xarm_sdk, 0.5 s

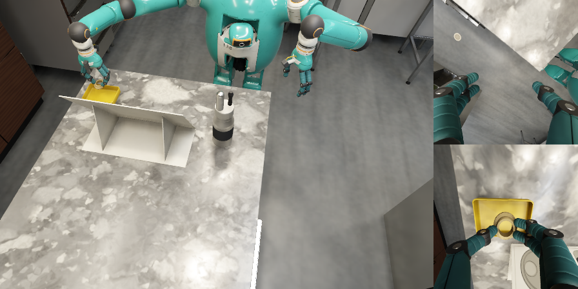R 519 -525 1012, 2 0 -100, -17 98 0, 26, tips 0 -23 145, 12 22 146, -12 19 145. L 438 269 1131, 1 -1 -100, -78 -62 0, 92, tips 0 55 145, 12 -54 147, -12 -54 147. Base. Camera 1310 170 1912, -55 -12 -82, -24 97 2
right.set_servo_cartesian([519.4, -525.0, 1011.7, 179.9, 1.2, -170.0])
right.set_gripper_position(174)
right.move_thumb(0.0, -22.5, 144.7)
right.move_index(11.5, 21.5, 146.2)
right.move_middle(-11.5, 19.2, 144.8)
left.set_servo_cartesian([438.0, 269.2, 1131.1, -179.7, -0.6, -51.7])
left.set_gripper_position(619)
left.move_thumb(0.0, 55.1, 145.5)
left.move_index(11.5, -53.9, 146.6)
left.move_middle(-11.5, -53.7, 146.6)
base.move(0.0, 0.0, 0.0)

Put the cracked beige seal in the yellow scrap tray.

right.set_servo_cartesian([518.9, -524.6, 1012.3, 180.0, 1.3, -170.0])
right.set_gripper_position(74)
right.move_thumb(0.0, -16.4, 142.8)
right.move_index(11.5, 16.4, 144.9)
right.move_middle(-11.5, 15.7, 143.9)
left.set_servo_cartesian([437.4, 269.7, 1131.2, -179.7, -0.6, -51.6])
left.set_gripper_position(620)
left.move_thumb(0.0, 55.3, 145.8)
left.move_index(11.5, -54.4, 146.2)
left.move_middle(-11.5, -54.2, 146.5)
base.move(6.4, -18.9, 0.6)
